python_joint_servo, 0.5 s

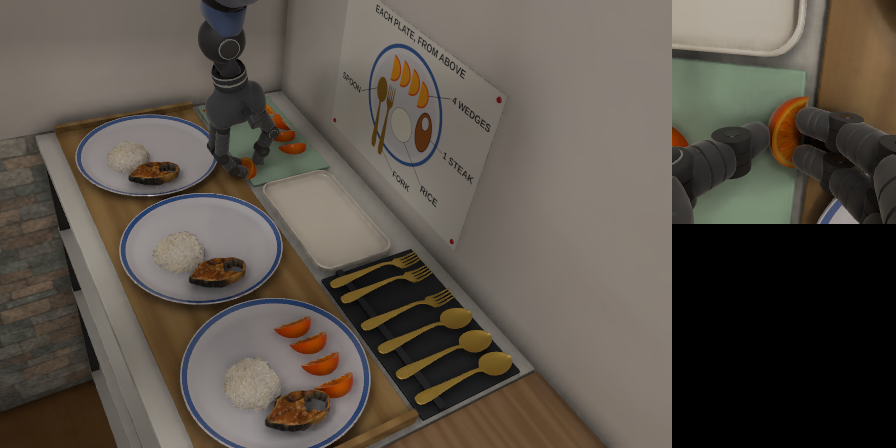R joints 91 36 -122 97 -58 -15 -4, 798 -263 31, 18 -9 -98, -88 43 -20, 17, tips 0 -22 177, 15 18 178, -15 18 178. Torso joints 858. Base. Camera -2 -874 771, 67 34 -66, 54 -84 12
arm.servo_j([1.584, 0.628, -2.127, 1.688, -1.013, -0.262, -0.072])
arm.gripper.move(0.017)
arm.move_thumb(0.000, -0.022, 0.177)
arm.move_index(0.015, 0.018, 0.178)
arm.move_middle(-0.015, 0.018, 0.178)
torso.move(0.858)
base.move(0.000, 0.000, 0.000)

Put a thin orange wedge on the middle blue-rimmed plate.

arm.servo_j([1.605, 0.638, -2.115, 1.709, -1.037, -0.257, -0.057])
arm.gripper.move(0.000)
arm.move_thumb(0.000, -0.015, 0.175)
arm.move_index(0.015, 0.014, 0.177)
arm.move_middle(-0.015, 0.014, 0.177)
